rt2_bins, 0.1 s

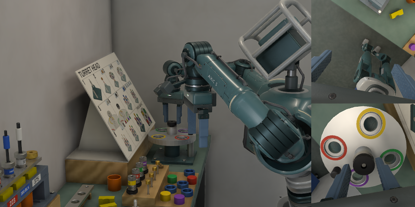R 452 -379 1140, 0 -1 -100, 95 -32 0, 46. L 279 320 1293, -1 0 -100, 34 -94 0, 110. Base. Camera 152 1551 1670, 18 -96 -23, -98 -18 -1

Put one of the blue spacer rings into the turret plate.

0 124 134 134 128 128 156 149 128 128 128 128 128 128 0 128 128 128
